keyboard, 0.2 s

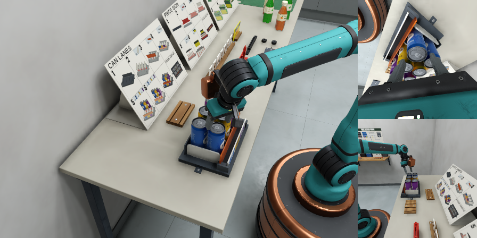R 123 688 748, -13 95 27, -90 0 -43, 63. Camera 861, 0 67 74, 100 1 0

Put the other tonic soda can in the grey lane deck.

> d9 r30 i6 q2 j3
